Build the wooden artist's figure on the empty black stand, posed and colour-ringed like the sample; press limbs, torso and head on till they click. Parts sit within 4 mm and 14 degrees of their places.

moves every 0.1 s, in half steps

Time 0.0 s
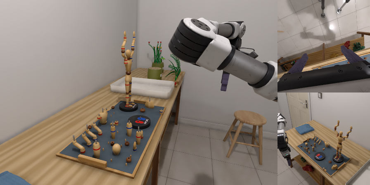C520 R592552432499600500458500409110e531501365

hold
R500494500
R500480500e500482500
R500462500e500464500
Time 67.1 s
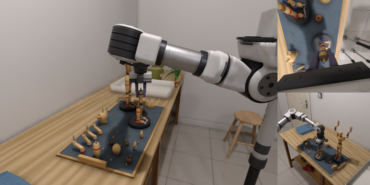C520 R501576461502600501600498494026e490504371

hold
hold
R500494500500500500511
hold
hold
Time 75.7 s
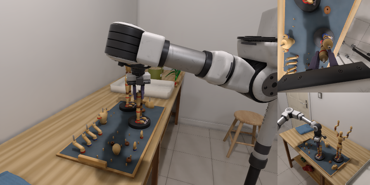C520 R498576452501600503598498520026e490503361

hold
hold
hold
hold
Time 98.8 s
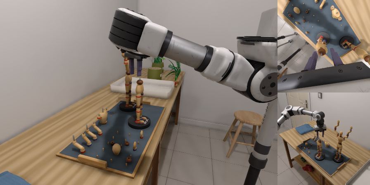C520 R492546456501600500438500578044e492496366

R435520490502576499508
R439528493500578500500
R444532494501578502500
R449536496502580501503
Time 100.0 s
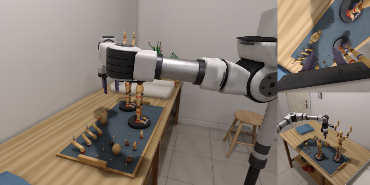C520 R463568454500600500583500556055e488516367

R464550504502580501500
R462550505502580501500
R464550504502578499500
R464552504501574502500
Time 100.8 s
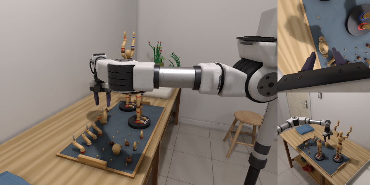C520 R451587455500600500595500470055e488526372

R500502500500504500500
hold
R500500500
hold
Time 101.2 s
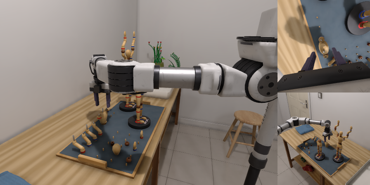C520 R451588455500600500595500468055e488526372

R499506496
R498512492
R497520490
R498526494
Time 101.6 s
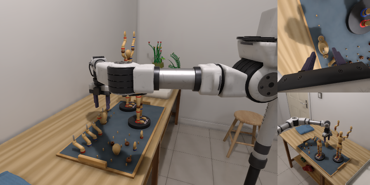C520 R451590454500600500595500468055e488527371

R499542498
R500558500e504536499
R500562500
R501554502
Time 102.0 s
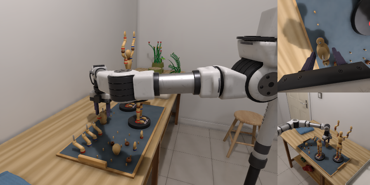C520 R450601454500600500595500468055e488533371

R501538502
R502524499
R500510500
hold
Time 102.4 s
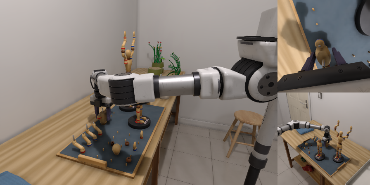C520 R451606454500600500595500468055e488536372

hold
R500500500500500500460
R500500500500500500460
R500500500500500500460
hold
R500500500500500500460
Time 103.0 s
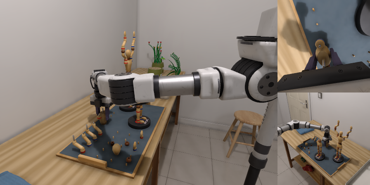C520 R451606454500600500595500468041e488536372

R500500500500500500490
R500500500500500500490
R500500500500500500490
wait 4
R500484500
R502464499
R508432500
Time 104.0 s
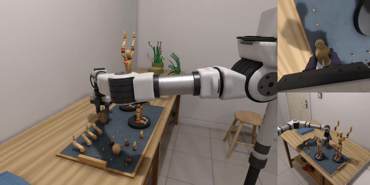C520 R451603454500600500595500468040e488535372

R520410498
R546396499
R566392499
R580390501
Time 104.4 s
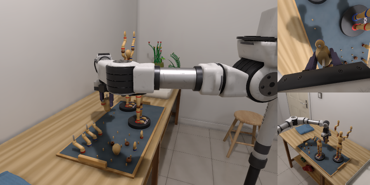C520 R459583454500600500595500468040e487525367

R578386504
R573382508
R563378508
R561378509
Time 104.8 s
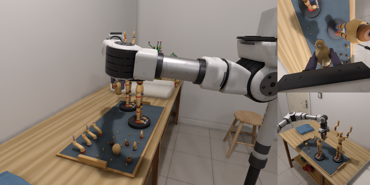C520 R474560455500600500595500468040e488512366

R567382507e511446507
R582398503500500500500
R592420500
R587450497
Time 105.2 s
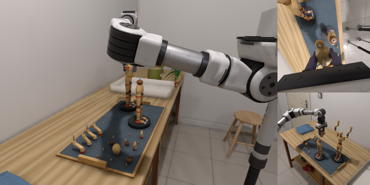C520 R490539456500600501595501468040e490502367

R570478498
R539508499
R515526500
R500524500
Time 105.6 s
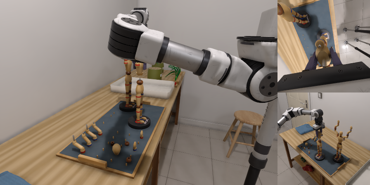C520 R499539456500600500595500468040e490501367

hold
hold
R500500500
hold
R500502500
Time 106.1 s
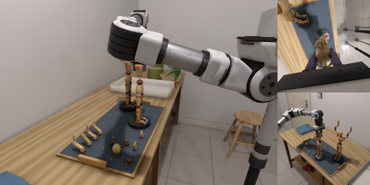C520 R499540456500600501595500468040e490501367

R503506503498498499500
R503510503
R503512503
R500512500
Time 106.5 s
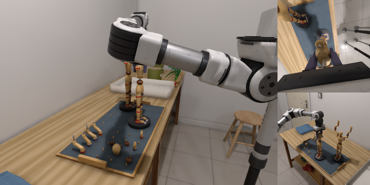C520 R500542457501600499595499469040e490502368

R500512500
R500512500
R500512500
R500512500
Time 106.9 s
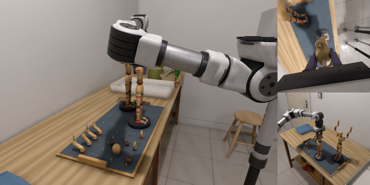C520 R500545457501600500595499469040e490503368

R500512500
R500516500
R500518500
R498502501
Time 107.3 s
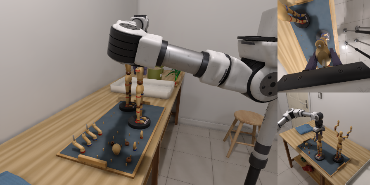C520 R500545456500600500595500469040e490504368

hold
hold
hold
hold
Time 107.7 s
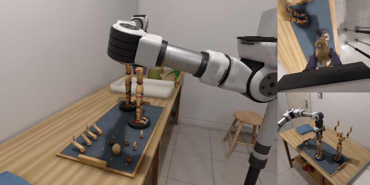C520 R500545457501600500595499469040e490503368

hold
R500502500500500500511
hold
hold
R500502500499500498500
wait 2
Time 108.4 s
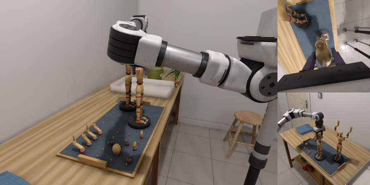C520 R500545457501600499595498469051e490504368

R500498500
R500486500
R500470500
R500446500
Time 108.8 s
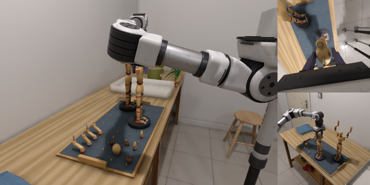C520 R500543456501600499595499469051e490502368

R500426500
R496426495498498501500
R492440486498496501497
R480468460500490500500
